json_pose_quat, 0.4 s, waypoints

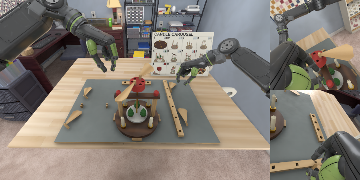R 576 -239 138, -12 18 -98, 55 83 9, 9, tips 15 30 124, 15 64 126, 6 44 74, -10 40 66, -21 39 59. L 446 90 296, -22 -17 -96, 4 98 -18, 3, tips 15 -34 124, 15 -61 126, 6 -43 74, -10 -40 66, -21 -39 59. Base. Head 0 42. Camera 108 0 500, 74 0 -67, 0 -100 0
{"right": {"position": [0.576, -0.239, 0.138], "rotation": [0.085, -0.281, -0.953, -0.071], "gripper": 0.009, "thumb": [0.015, 0.030, 0.124], "index": [0.015, 0.064, 0.126], "middle": [0.006, 0.044, 0.074], "ring": [-0.010, 0.040, 0.066], "little": [-0.021, 0.039, 0.059]}, "left": {"position": [0.446, 0.090, 0.296], "rotation": [0.110, -0.031, -0.990, 0.087], "gripper": 0.003, "thumb": [0.015, -0.034, 0.124], "index": [0.015, -0.061, 0.126], "middle": [0.006, -0.043, 0.074], "ring": [-0.010, -0.040, 0.066], "little": [-0.021, -0.039, 0.059]}, "base": [0.000, 0.000, 0.000], "head": [0.002, 0.729]}

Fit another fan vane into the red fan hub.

{"right": {"position": [0.643, -0.211, 0.073], "rotation": [0.055, -0.220, -0.973, 0.051], "thumb": [0.015, 0.029, 0.124], "index": [0.015, 0.065, 0.126]}, "left": {"position": [0.461, 0.186, 0.285], "rotation": [0.116, 0.172, -0.962, 0.180], "gripper": 0.004, "thumb": [0.015, -0.033, 0.124], "index": [0.015, -0.061, 0.125], "middle": [0.006, -0.043, 0.073], "little": [-0.021, -0.039, 0.058]}}
